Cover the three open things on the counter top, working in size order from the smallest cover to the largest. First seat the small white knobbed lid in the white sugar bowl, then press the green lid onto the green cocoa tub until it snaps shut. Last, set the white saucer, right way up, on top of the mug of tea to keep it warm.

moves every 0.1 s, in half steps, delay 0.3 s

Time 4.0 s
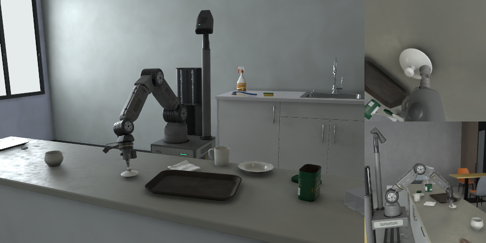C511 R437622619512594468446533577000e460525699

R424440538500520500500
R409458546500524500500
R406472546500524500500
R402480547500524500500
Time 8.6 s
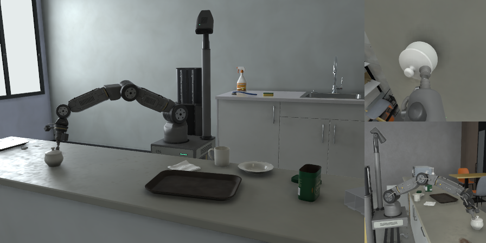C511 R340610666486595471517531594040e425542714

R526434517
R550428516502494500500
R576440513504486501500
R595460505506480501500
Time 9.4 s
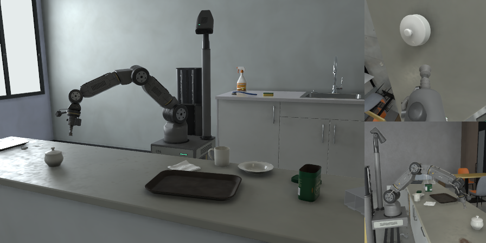C511 R360592670488595473506528596040e439522719

R610506487508470500500
R607506486508470500500
R609506485510470500500
R609508485510470500500
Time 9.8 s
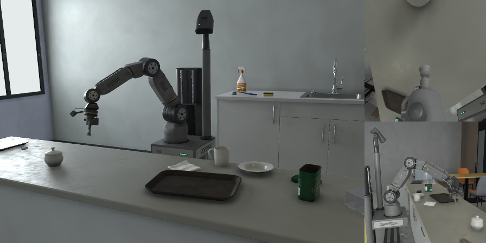C511 R384592668493597477483522596040e453511723

R608508488508470500500
R608506488508470500500
R607506486508472500500
R609506485508472500500
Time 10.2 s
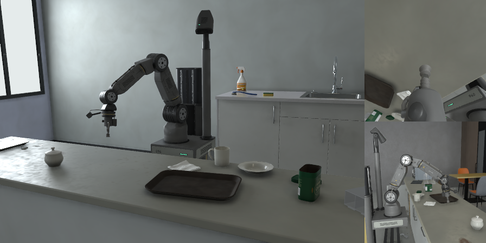C511 R408594664497598482461515591040e464505727

R608506488508470500500
R608506488508470500500
R609506485508470500500
R609508485509470502500
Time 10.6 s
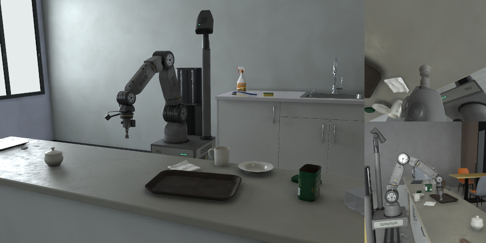C511 R432595662499599487442510581040e473502731

R607508486508470500500
R607506486508470500500
R608506488508472500500
R604506488506476501500
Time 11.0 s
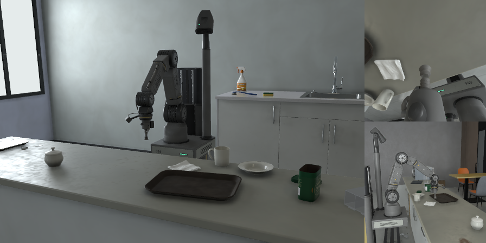C511 R456597659500600494425504566040e479501732

R592506489504482501500
R570504492502490500500
R546504494
R526502497
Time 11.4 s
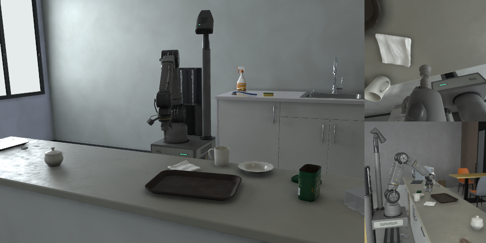C511 R479598656499600499413500550040e483501730

hold
R502500500
hold
R500500500500498500500
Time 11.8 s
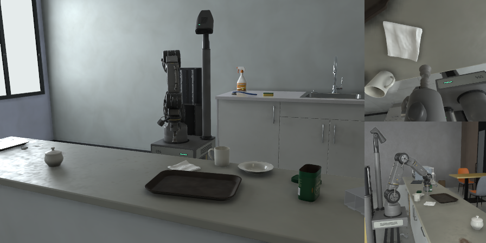C511 R488599655500600500412500547040e485502728

hold
hold
B500502500
B500506500
B500513500
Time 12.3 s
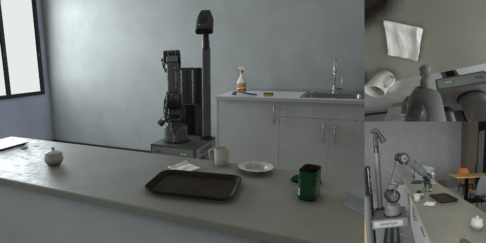C511 R489599655500600500411500546040e485502728

B500521500
B500529500
B500535500
B500541499
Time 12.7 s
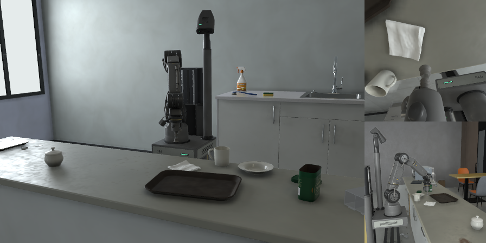C511 R491599654500600500411500546040e487502727

B500547499
B500552500
B500556500
B499560500
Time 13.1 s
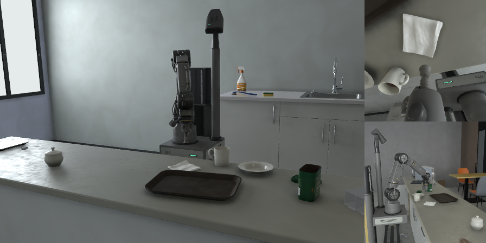C511 R504599647500600500411500546040e501502720

B499564499
B500567499
B500569500
B500571500
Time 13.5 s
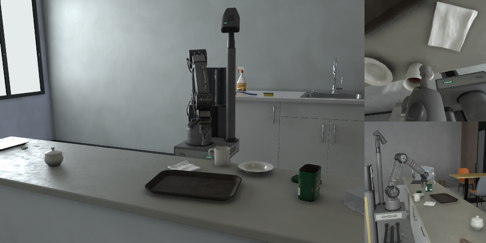C511 R526599636500600500411500547040e523502710

B500571499
B499571499
B499570500
R500500500 B500569500
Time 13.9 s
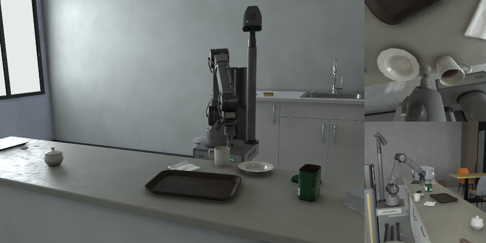C511 R553599623500600500412500547040e550502696

B500566499
B499563499
B499559500
B500555500
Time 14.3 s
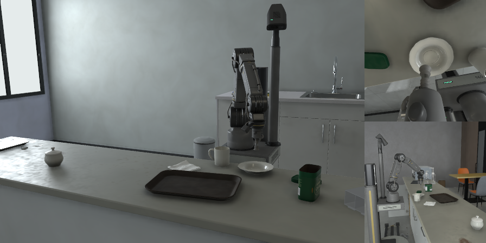C511 R581599609500600500412500547040e578502682

B500551500
B499545500
B499539500
B500533499
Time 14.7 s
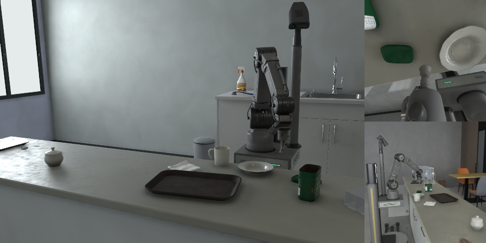C511 R605599597500600500412500547040e602502671

B500526499
B500519500
B500512500
hold
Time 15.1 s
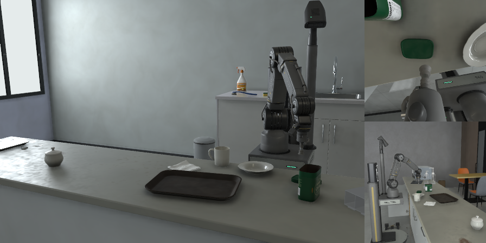C511 R621599590500600500412500547040e618502663

hold
hold
hold
hold
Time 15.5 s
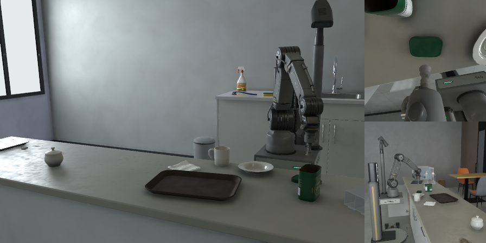C511 R626599587500600500412500547040e623502660

R500514500
R498530500
R498544498
R498548498
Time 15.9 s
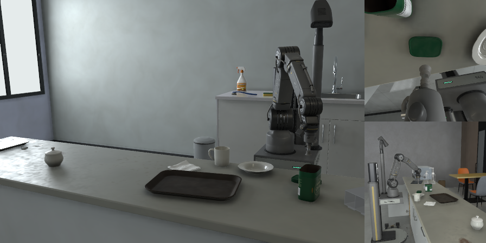C511 R626599587500600499412500547040e623502661

R500540498
R500526500
R500512500
hold
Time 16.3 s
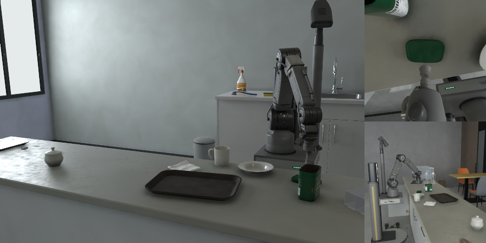C511 R625609587500600500412500547040e622504655

hold
R500500500502500500500
hold
hold
hold
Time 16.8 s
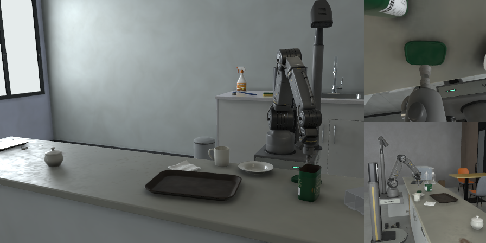C511 R625611587500600500412500547040e622504653

R498510498500500500460
R495524497
R495540495
R494548493
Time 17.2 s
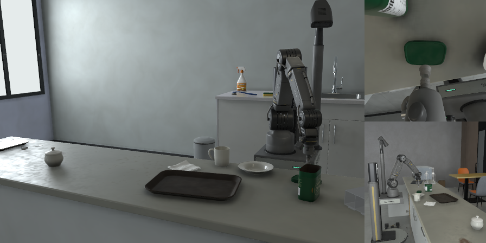C511 R625611587500600500412500547040e622505653

R495542495
R498530498
R500520500
R500514500
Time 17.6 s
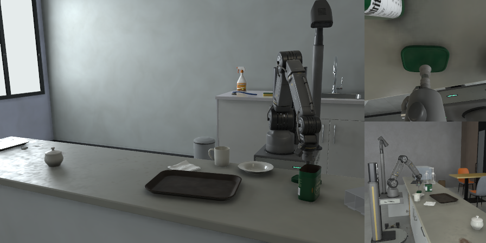C511 R624619586500600501412500547000e621508647

R500508500
hold
hold
R500486500
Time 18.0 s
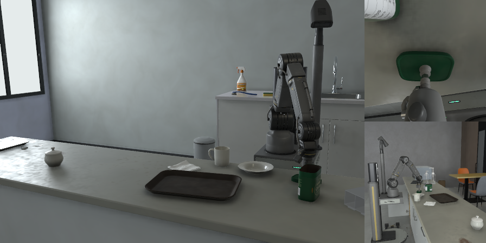C511 R624624586500600501412500547000e621510644

R500466500
R500442500500508500500
R500426500500516500500
R500430500500524500500
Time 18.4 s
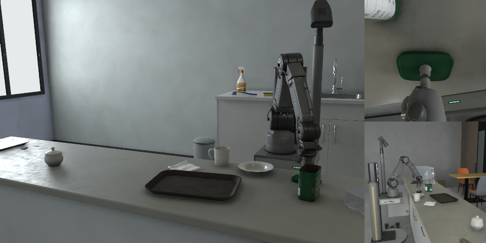C511 R624623586500600501412500547000e621509644

R500442500500534500500
R500450500500538500500
R500450500500538500500
R499450496500538500500
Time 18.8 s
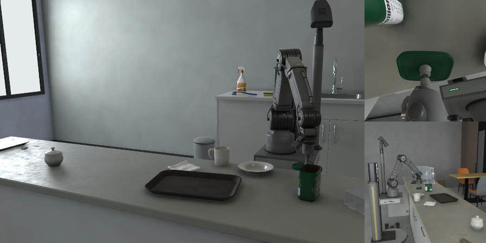C511 R624609586500600500418500557000e622504653

R498450492500538500500
R497454486500538500500
R493456479500538500500
R491462469500538500500
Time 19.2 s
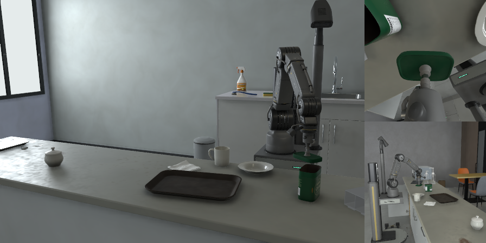C511 R624598585500600500437500578000e623502659

R490470463500538500500
R489480457500538500500
R486488454500538500500
R487494450500536500500
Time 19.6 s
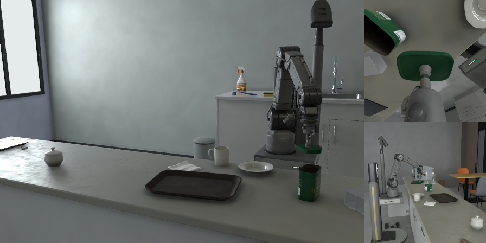C511 R623588581500600500463500593000e624502660

R487498450500536500500
R487500452500538500500
R488500454498538500500
R486500454498536500500
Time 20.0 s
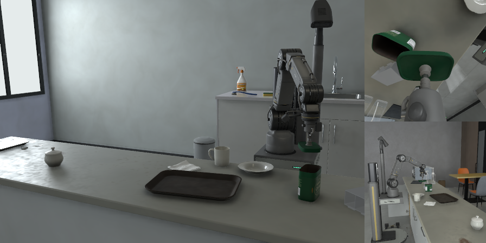C511 R620585571500600500491500600000e623505652

R486500454500534500500
R488500454500528500500
R488500455500520500500
R490500465498510500500
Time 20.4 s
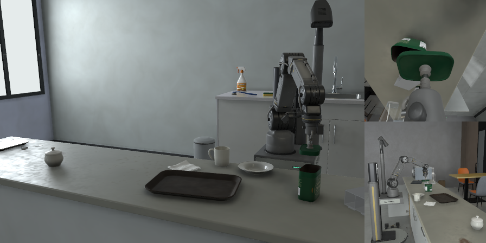C511 R617585560500600500519500598000e623510643

R493500475
R495500487
R497500497500500500500
hold
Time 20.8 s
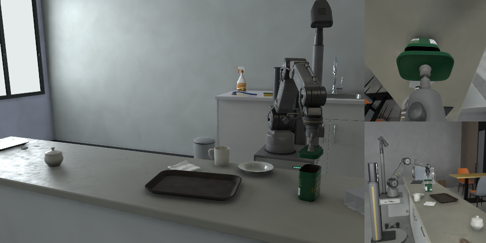C511 R614585551500600500535500594000e623515636

hold
hold
R500514500
R500530502
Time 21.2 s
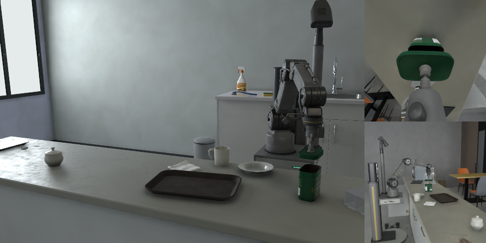C511 R614585549500600500535500594000e623516634

R500546502
R501550504
R500540502
R500526500
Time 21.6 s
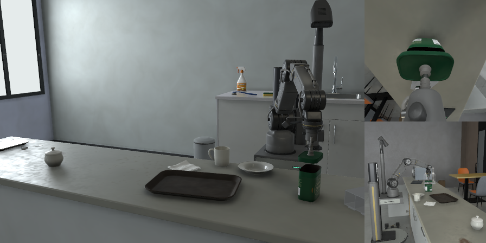C511 R614589550500600500535500594000e623517634

R500520500
R500516500
R500516500
R500516500
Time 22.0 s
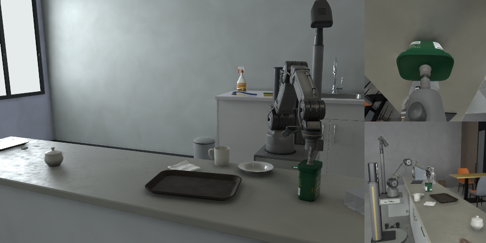C511 R614597550500600500535500594000e623518632

R500516500
R500520500
R500524500
R500528500
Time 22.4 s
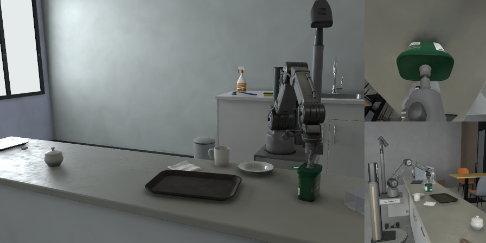C511 R614600550500600500535500594000e623519631

hold
hold
hold
R500518500502500500530
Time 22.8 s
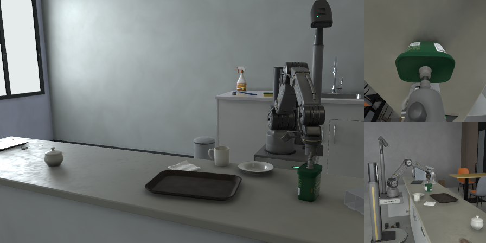C511 R614601550500600499535501594000e623519630

hold
hold
hold
hold
hold
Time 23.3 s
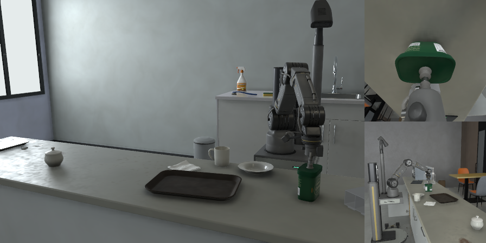C511 R614602550500600500535500594000e623520630

R500506502
R500492502
R496472509
R489448523
R477448546500496500500
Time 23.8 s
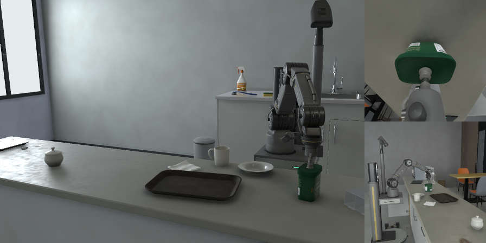C511 R614602550500600500535500594040e623520630

R467472573500486500500
R460498589500480500500
R457512593500478500500
R458522591502478502500
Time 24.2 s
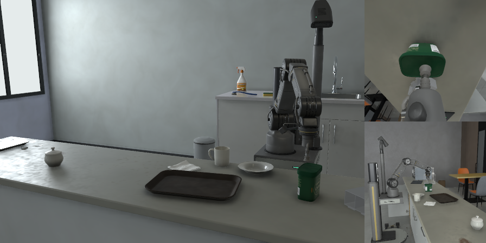C511 R611593555500600500534500594040e622514637

R458526589502478502500
R458528589500478500500
R458528591500478500500
R458526591502478500500
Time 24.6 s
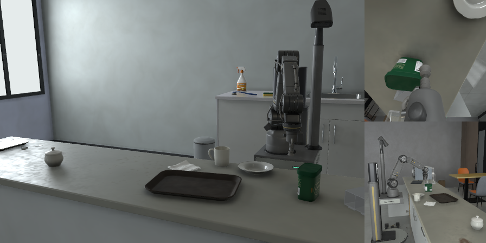C511 R602595575500600500518500598040e620506651

R458526589502476500500
R460526587500478500500
R463526582500480500500
R468522570500484500500
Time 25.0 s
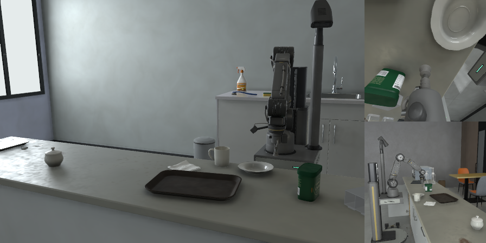C511 R593601595500600500501500600040e618501662

R474518557500490500500
R481514543502494500500
R486510528
R493504514
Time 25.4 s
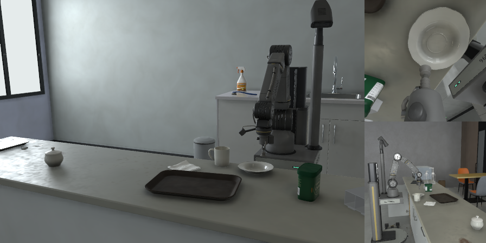C511 R585607613500600500486501599040e617499670

R497500507
hold
hold
hold
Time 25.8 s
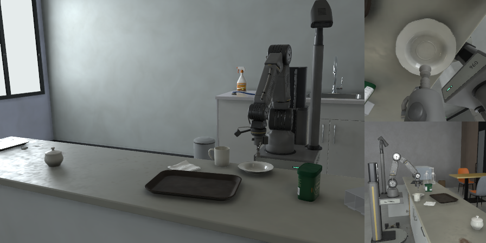C511 R581609620501600500483500599040e617499672

hold
R498516498500500500460
R494532499
R492550502
R490562502
R494558499
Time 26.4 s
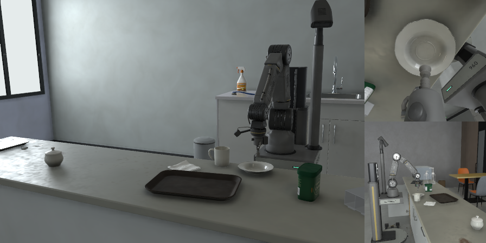C511 R581610620500600500483500599040e616499671

R498544500
R500530502
R500518500
R500508500
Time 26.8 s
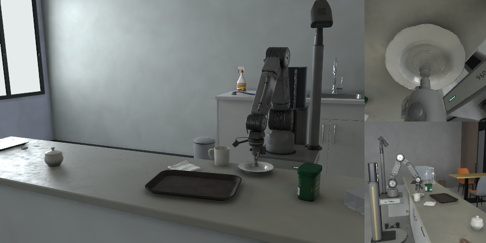C511 R579622620501600501483499599040e611503661

hold
hold
R500484500
R500464500
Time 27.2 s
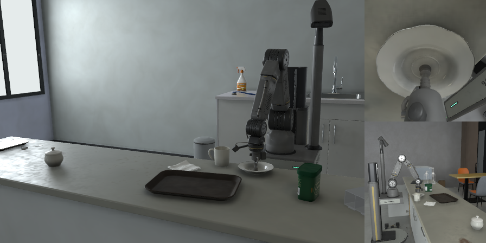C511 R579626620500600500483500599000e609504658

R500434500
R498410500
R490398508
R479396517
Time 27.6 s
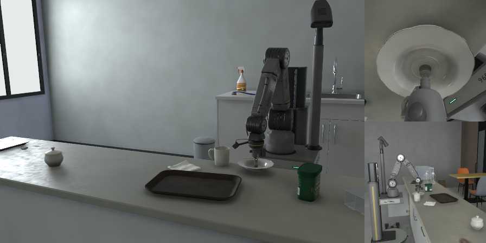C511 R579621620500600500483500599000e611503661

R462406531
R443422547
R427450559
R420474566
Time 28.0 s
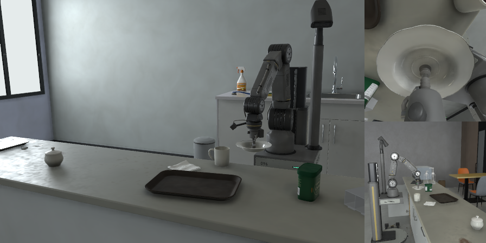C511 R576599623500600500483500599000e618498677

R418492567
R422502564
R432506554
R448506544
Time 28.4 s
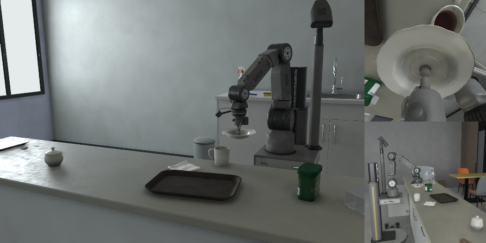C511 R560589636501600500483500599000e620497684

R464502530
R478502519
R490500508
hold
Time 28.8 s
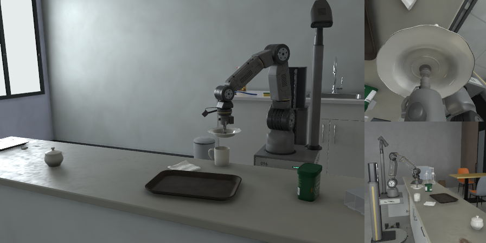C511 R547591647501600500483500599000e615498681

hold
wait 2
R500514500
R500532500
R500548498
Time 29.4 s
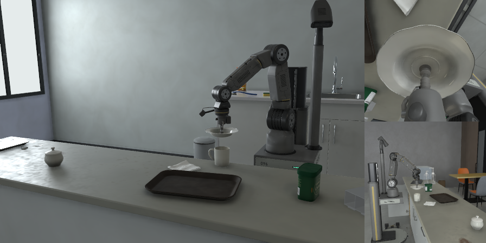C511 R544591649500600500483500599000e614498680

R500554500
R500548500
R502534500
R502522500
